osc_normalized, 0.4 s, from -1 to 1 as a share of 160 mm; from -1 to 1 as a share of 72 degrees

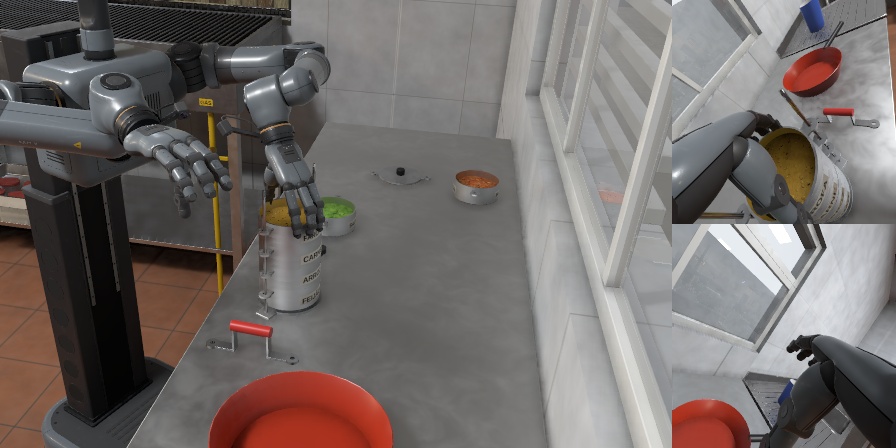R 648 -346 358, 58 -12 -80, 74 -33 59, 96, tips 17 -27 115, 31 120 115, 6 121 116, -19 121 112. L 568 -45 186, -4 1 -100, -92 39 4, 96, tips 16 14 121, 30 -112 119, 6 -116 120, -18 -110 120. Base. Camera 1217 -935 764, -45 75 -47, 85 53 3

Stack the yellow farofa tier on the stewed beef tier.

[0.000, 0.000, 0.000, 0.000, 0.000, 0.000, -1.00, 0.000, 0.000, 0.000, 0.000, 0.000, 0.000, 0.000, 0.000, 0.000, 0.000, 0.000, 0.000, 0.002, 0.004, -0.008, 0.000, 0.000, 0.000, -1.00, 0.007, 0.209, -0.032, 0.001, -0.161, -0.048, 0.000, -0.145, -0.033, -0.001, -0.093, -0.034, 0.000, 0.000, 0.000]
